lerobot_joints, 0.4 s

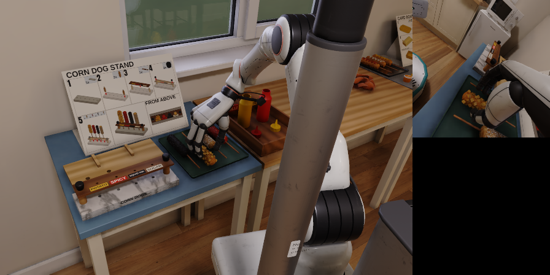R joints 4 38 90 12 90 -159, 585 97 57, -2 7 -100, -35 93 7, 53, tips 22 29 176, 34 103 178, 9 103 178, -14 57 93, -31 56 85. Torso joints 468. Base. Camera -327 346 749, 80 -21 -56, -23 -97 4
{"j1.pos": 3.6, "j2.pos": 38.4, "j3.pos": 89.7, "j4.pos": 12.0, "j5.pos": 89.6, "j6.pos": -158.6, "grip.pos": 39, "thumb_x.pos": 21.5, "thumb_y.pos": 29.4, "thumb_z.pos": 176.4, "index_x.pos": 34.0, "index_y.pos": 103.4, "index_z.pos": 178.3, "middle_x.pos": 9.2, "middle_y.pos": 103.4, "middle_z.pos": 178.0, "ring_x.pos": -13.8, "ring_y.pos": 57.4, "ring_z.pos": 93.3, "little_x.pos": -30.6, "little_y.pos": 55.8, "little_z.pos": 84.5, "t1.pos": 467.9, "forward.pos": 0.0, "left.pos": 0.0, "turn_left.pos": 0.0}

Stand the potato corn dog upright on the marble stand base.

{"j1.pos": 3.5, "j2.pos": 40.4, "j3.pos": 90.0, "j4.pos": 13.3, "j5.pos": 87.3, "j6.pos": -159.1, "grip.pos": 38, "thumb_x.pos": 21.6, "thumb_y.pos": 29.3, "thumb_z.pos": 176.4, "index_x.pos": 34.0, "index_y.pos": 103.7, "index_z.pos": 177.9, "middle_x.pos": 9.2, "middle_y.pos": 103.4, "middle_z.pos": 177.9, "ring_x.pos": -13.9, "ring_y.pos": 57.7, "ring_z.pos": 93.1, "little_x.pos": -29.8, "little_y.pos": 56.0, "little_z.pos": 84.2, "t1.pos": 468.0, "forward.pos": 0.0, "left.pos": -0.2, "turn_left.pos": 0.0}
